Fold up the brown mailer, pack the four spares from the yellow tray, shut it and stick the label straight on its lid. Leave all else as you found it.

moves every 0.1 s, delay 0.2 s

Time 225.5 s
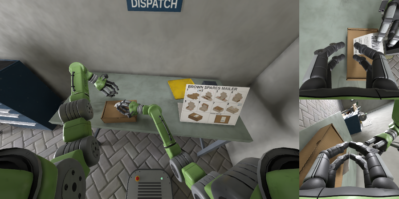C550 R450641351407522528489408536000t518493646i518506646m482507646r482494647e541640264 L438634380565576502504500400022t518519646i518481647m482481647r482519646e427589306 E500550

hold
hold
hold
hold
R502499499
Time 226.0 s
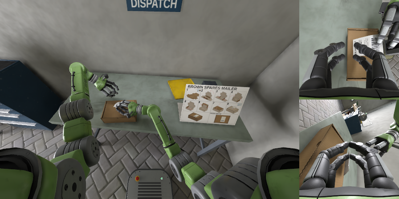C550 R449642351407523528489408537000t518493646i518506646m482507646r482494647e541640264 L438634380565576503504500400022t518519646i518481647m482481647r482519646e426589306 E500550

R504499500 L503498498
hold
Rt500503499
hold
L501499498
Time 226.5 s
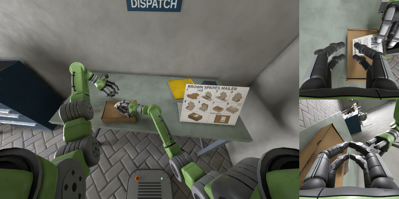C550 R450642351407523528489408537000t518493646i518506646m482507646r482494647e541640264 L438634380564576503504500400022t518519646i518481647m482481647r482519646e427589306 E500550

R501500498499500500500
R501509498491499500500
R501520498482498499500 L503501498501500500500
R501521499476499499500 L515514495505500500500
R502516499475500499500 L529530492509499501500
R502512499475500498500 L532537490510499501500
R502511499476500498500 L526533491510500501500
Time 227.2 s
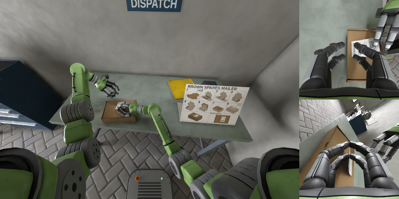C550 R450648350406529521487418556000t518493646i518506646m482507646r482494647e540639267 L440636380564576505504503400022t518519646i518481647m482481647r482519646e428592304 E500550

R501507499484500499500 L515528494507500500500
L506523497
L501519499
L500515500
L500511498
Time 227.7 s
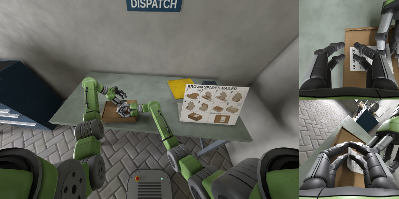C550 R450653350407535510486440579000t518493646i518506646m482507646r482494647e538636273 L450653377564576515505516401022t518519646i518481647m482481647r482519646e435610294 E500550

Rr500505497 L500511498r500500502
hold
L500510499r500502503
Lr500502504
Lr500503504
